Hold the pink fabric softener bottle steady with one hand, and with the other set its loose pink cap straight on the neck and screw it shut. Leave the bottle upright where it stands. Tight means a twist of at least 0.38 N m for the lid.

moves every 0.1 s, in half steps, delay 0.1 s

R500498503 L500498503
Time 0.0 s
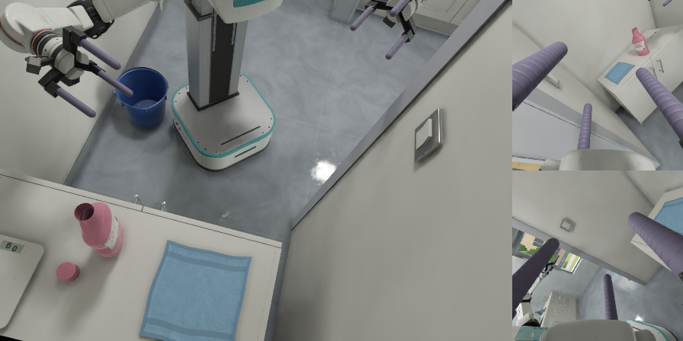C564 R448663363584507446446514417116e396719474 L595645409438507422430540559116e659630553

R500502503 L500502503
R500512503e500514500 L501514504e500516500
R500526503e499530499 L501528504e500532500
R501538504e500542500 L500538503e501542499
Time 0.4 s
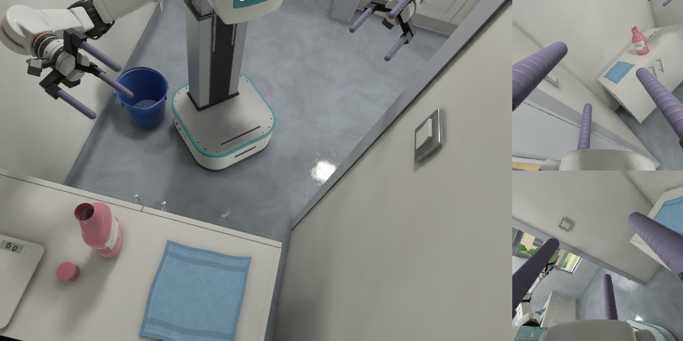C564 R447666363584507446446514417116e396720475 L595648409438507422430540559116e659631553

R500548503e503544503 L500546503e503546497
R500548503e503544503 L500548503e503546497
R500540503e500540500 L500540503e501542499
R501534504e499538499 L500536503e499538499
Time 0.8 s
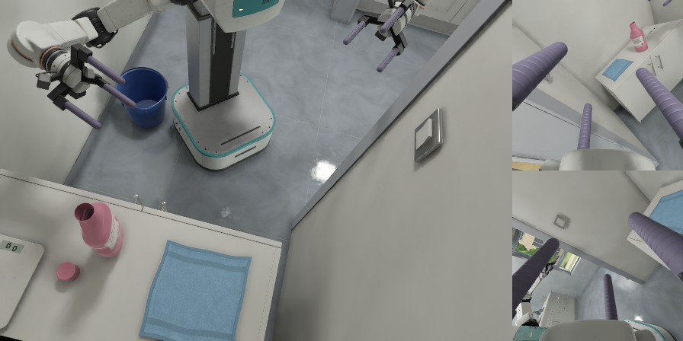C564 R448676363584507446446514417116e397730475 L595658409438507422430540559116e660642553

R500538503e499540499 L500540503e500540500
R500540503e501542499 L499542504e500542500
R501536501e500540497 L500538503e500540500
R501536501e499538499 L501536504e499538499
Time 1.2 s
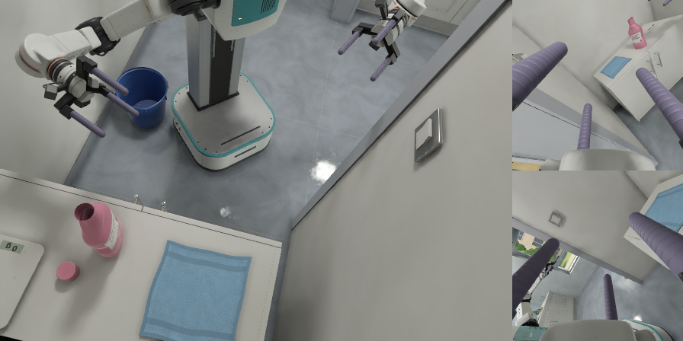C564 R448686363584507446446514417116e397741475 L595669409438507422430540559116e660653553

R500536503e499538499 L501534504e499538499
R499534504e499538499 L500532503e499536499
R500524503e496534493 L500526503e497532500
R500510503e497520494 L500514503
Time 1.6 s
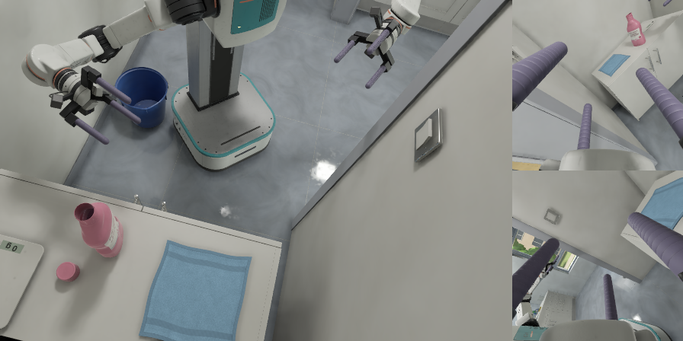C564 R448694363584507446446514417116e396750475 L595676409438507422430540559116e659661553

R500500503
hold
hold
hold
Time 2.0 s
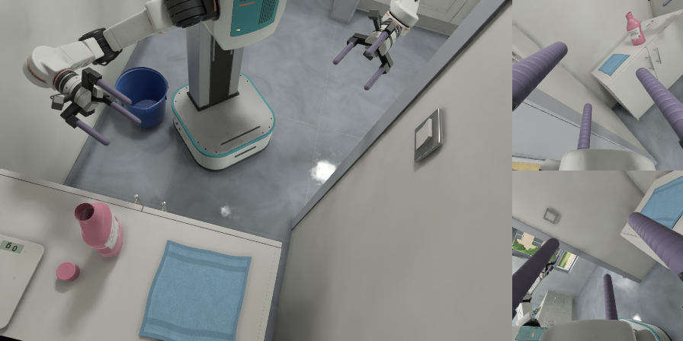C564 R447694363584507446446514417116e396750474 L595677409438507422430540559116e659661553

R496484487509506503460
R487466470517510506500 L500498503
R480450455527516510500
R474438441535524510500
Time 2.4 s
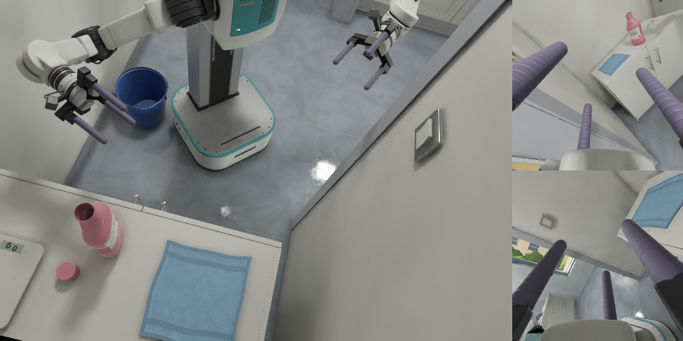C564 R445688356579518442439522424076e390740468 L594677409438507422430540559116e659661553

R471436432538530510500
R468442429538534510500
R467458428538536510500
R466478429537538511500
